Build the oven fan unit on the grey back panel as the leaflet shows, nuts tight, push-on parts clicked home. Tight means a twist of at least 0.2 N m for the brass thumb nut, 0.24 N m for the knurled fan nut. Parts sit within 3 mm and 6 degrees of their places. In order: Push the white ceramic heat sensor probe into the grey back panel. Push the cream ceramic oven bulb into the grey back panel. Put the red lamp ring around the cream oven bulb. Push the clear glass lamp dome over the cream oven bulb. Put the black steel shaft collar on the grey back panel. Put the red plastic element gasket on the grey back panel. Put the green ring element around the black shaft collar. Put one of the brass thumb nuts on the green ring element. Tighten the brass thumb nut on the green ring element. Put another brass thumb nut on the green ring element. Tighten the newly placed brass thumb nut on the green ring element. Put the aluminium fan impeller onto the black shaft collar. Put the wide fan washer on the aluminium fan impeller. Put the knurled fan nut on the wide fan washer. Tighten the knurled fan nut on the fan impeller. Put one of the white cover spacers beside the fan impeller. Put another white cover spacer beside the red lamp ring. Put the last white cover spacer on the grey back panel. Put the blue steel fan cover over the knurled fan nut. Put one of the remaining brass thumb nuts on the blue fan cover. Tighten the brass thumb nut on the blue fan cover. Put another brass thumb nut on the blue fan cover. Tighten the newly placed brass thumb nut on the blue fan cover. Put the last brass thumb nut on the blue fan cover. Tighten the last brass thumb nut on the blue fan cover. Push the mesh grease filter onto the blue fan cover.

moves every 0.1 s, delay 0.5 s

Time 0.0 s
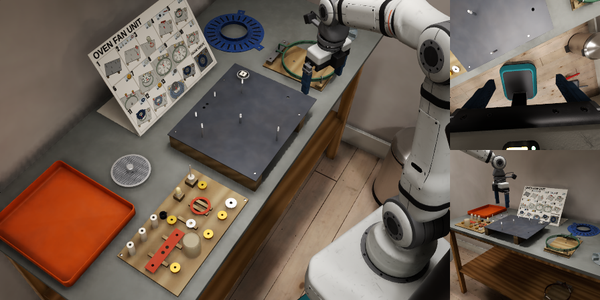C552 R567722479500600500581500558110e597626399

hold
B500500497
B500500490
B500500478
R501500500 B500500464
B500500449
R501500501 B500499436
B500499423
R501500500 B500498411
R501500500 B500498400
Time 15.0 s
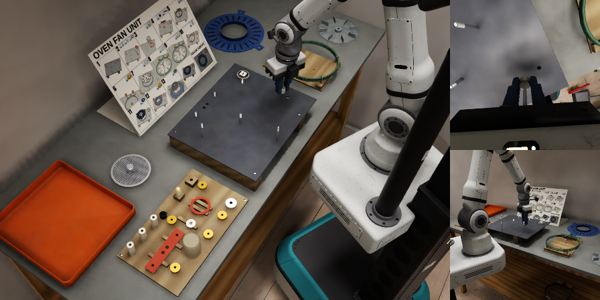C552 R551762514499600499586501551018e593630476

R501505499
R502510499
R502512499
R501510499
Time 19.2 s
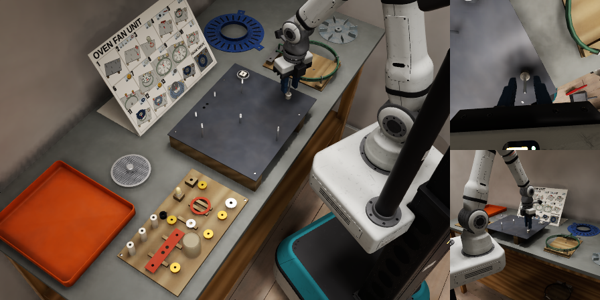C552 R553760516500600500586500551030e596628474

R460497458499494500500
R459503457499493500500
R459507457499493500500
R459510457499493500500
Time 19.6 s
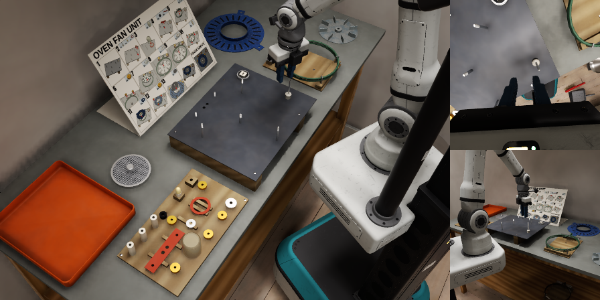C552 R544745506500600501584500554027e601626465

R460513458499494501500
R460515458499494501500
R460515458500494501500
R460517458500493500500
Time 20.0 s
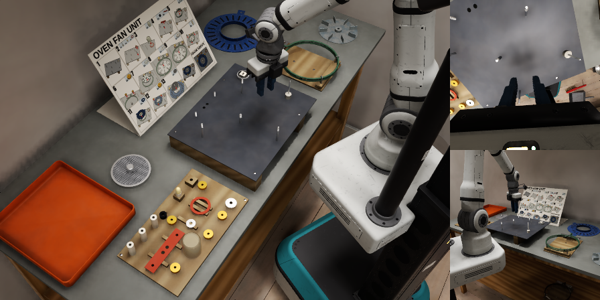C552 R528745490501600501579499561027e594627462

R460518459500493500500
R461519459499493501500
R461519459499494501500
R461520459499494501500
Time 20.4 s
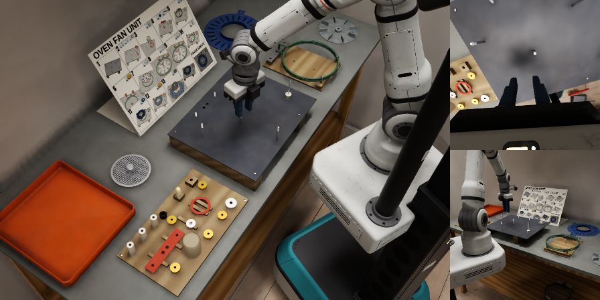C552 R512750473500600500574499568027e581631459

R460521459500494500500
R461522460500493500500
R462521460499493501500
R465519464499494501500
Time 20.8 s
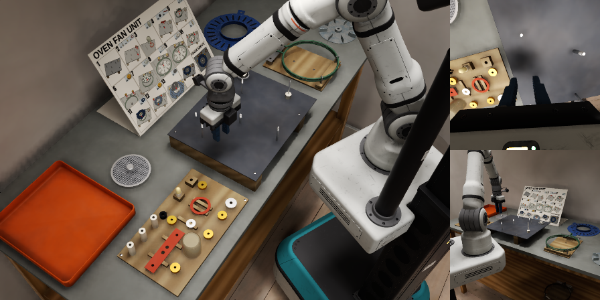C552 R496757457500600500567499574027e566638454

R470517468499495501500
R477513476
R483508483500498501500
R491503491
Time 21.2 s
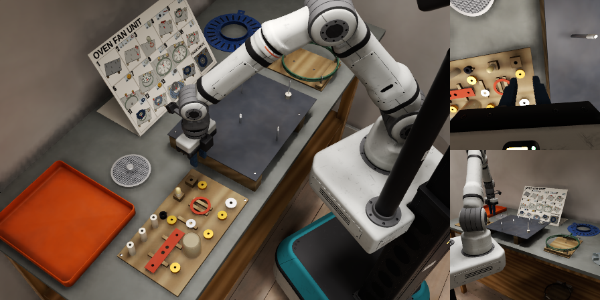C552 R480765441501600501560499580027e552648447

hold
hold
hold
hold
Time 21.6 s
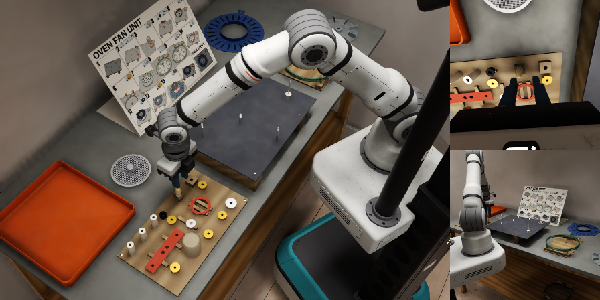C552 R470771431500600500556500583027e544657442

R500507501
R500514501
R500523500
R500525500
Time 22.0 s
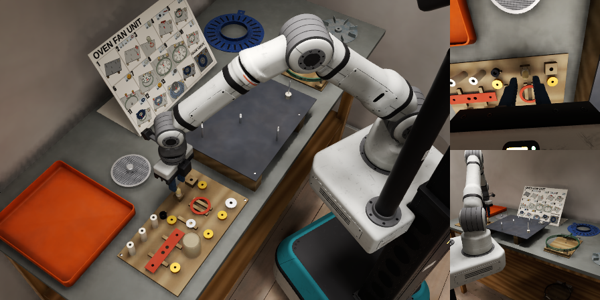C552 R469771430500600500556500583027e544657441

R501523500
R501516500
R500508500
hold
hold
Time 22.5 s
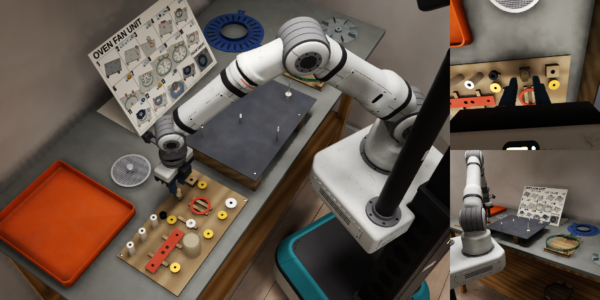C552 R469777430500600500556500583027e541661441

R500500500500500500473
hold
hold
hold
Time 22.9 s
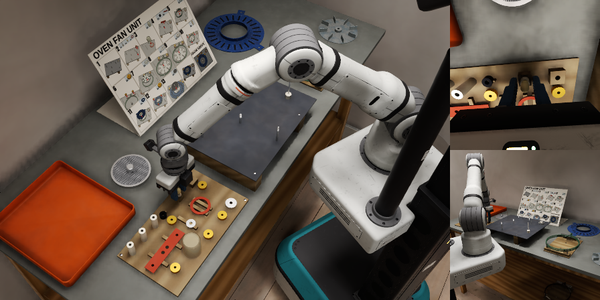C552 R469783430500600500556500583027e539663441

hold
hold
hold
hold
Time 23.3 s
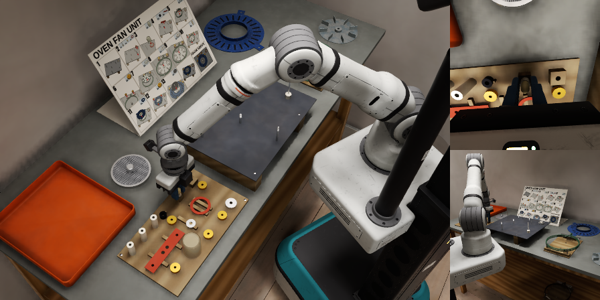C552 R469783430500600500556500583015e539663441

R500491500
R501481502
R503468507
R506461514
R510457524
R515459533500500499500
R517463540
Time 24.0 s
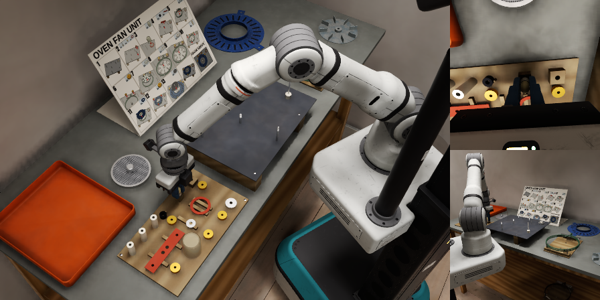C552 R469778431500600500556500583014e541661441

R519468544
R520473547
R521477548
R521480550
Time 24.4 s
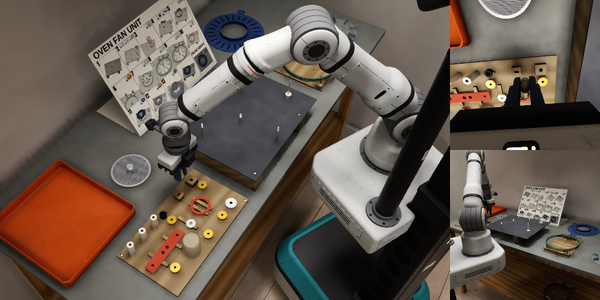C552 R473764439500600500556500583014e549651446

R521483550
R522486551
R522488552
R522490553
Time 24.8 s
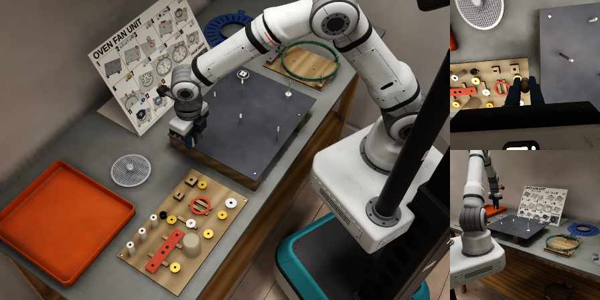C552 R481752457500600500556500583014e559643454

R522492553
R523495552
R523498552
R522501553
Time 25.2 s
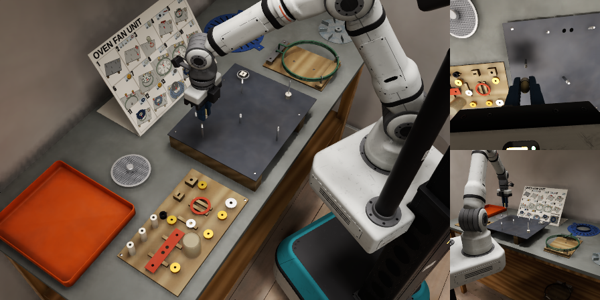C552 R492746480500600500556500583014e568638462

R522504553
R522507553
R522510552
R521515551
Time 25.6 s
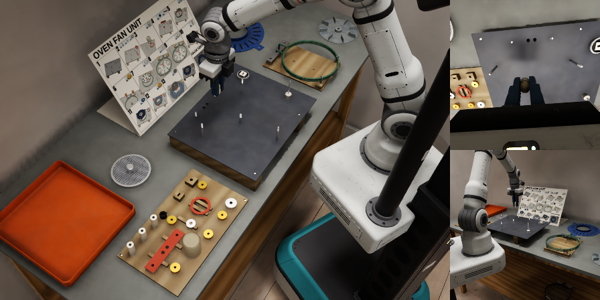C552 R501744501500600500556500583014e573636470

R520520548
R517525541
R514526532
R509523521
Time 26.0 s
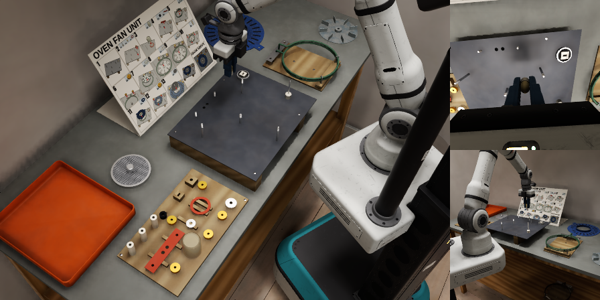C552 R509747519500600500556500583014e576637479

R506517513
R503510506
hold
hold
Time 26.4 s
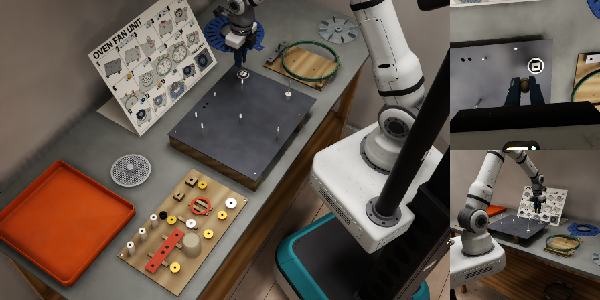C552 R517756536500600500556500583014e574641489

hold
hold
R500505500
R500510500
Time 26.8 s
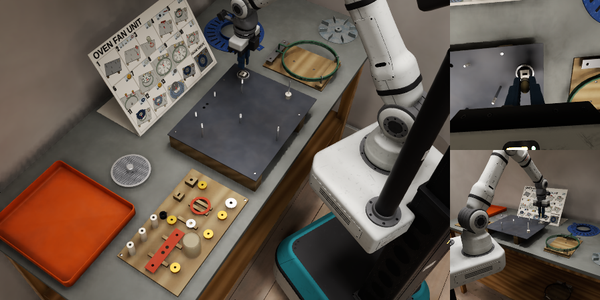C552 R518761540500600500556500583014e573644492

R500512500
R500511500
R500508500
R500507500
R500505500
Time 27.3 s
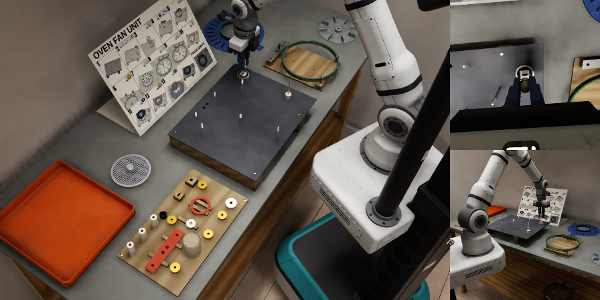C552 R518763539500600500556500583014e572644493

R500505499
R500505500
R500505500
R500505500
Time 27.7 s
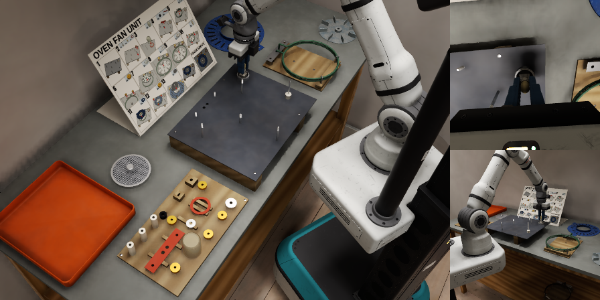C552 R518766540500600500556500583014e571646494

R500505500
R500506500
R500508500
R500509500
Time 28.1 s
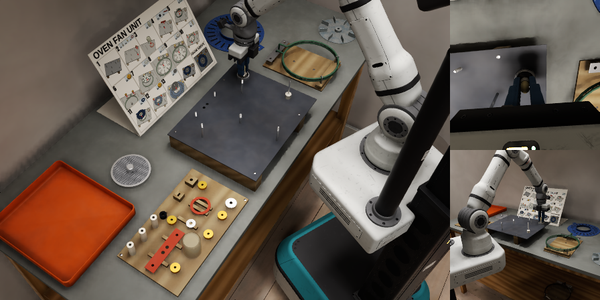C552 R518769539500600500556500583014e570647494

R500510500
R500510500
hold
hold
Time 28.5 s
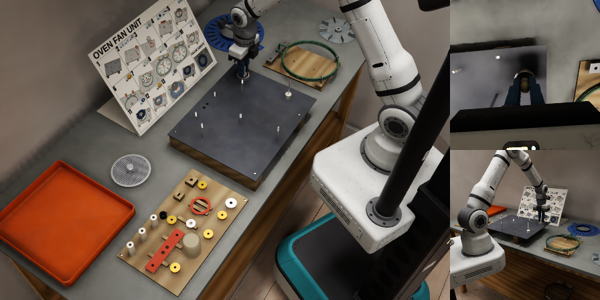C552 R518769539500600500556500583014e570647495

R500504500
R500499500
R500498500
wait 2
R500498500500500500512
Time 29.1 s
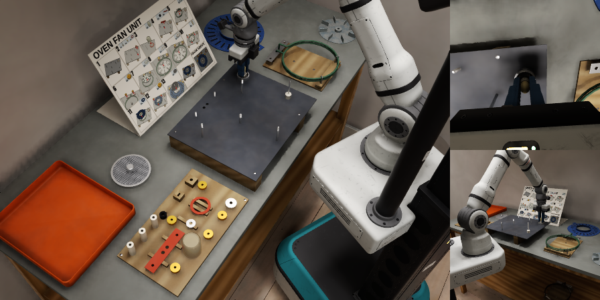C552 R518769539500600500556500583014e570647495

hold
hold
hold
hold
hold
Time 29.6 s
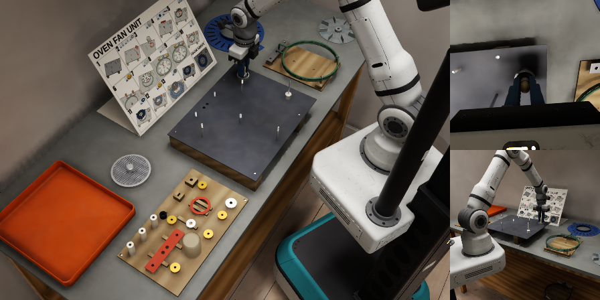C552 R518769539500600500556500583014e570647494

R500489500
R500478499500500500540
R498464494500500500540
R497459485500500500540
R493460472500500500537
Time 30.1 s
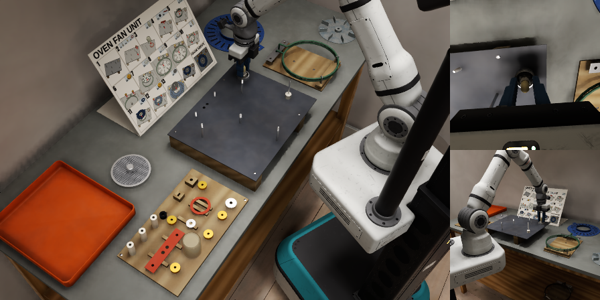C552 R518768539500600500556500583026e570647494

R490468460
R487479450
R485488446
R486496444
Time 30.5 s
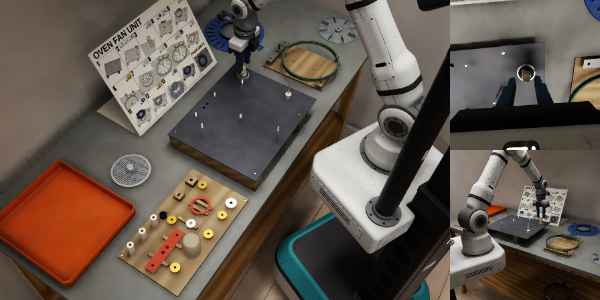C552 R517756537500600500556500583042e575641489

R486500444
R486504444
R485507444
R485510445
